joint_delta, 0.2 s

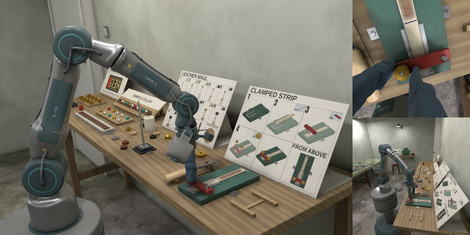R joints 37 16 115 -7 50 -166, 383 -291 870, -7 -7 -100, -71 -70 10, 33. Torso joints 29. Camera -395 -1073 1434, 65 69 -30, 71 -70 -9

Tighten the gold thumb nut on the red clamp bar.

R495500500499499494482
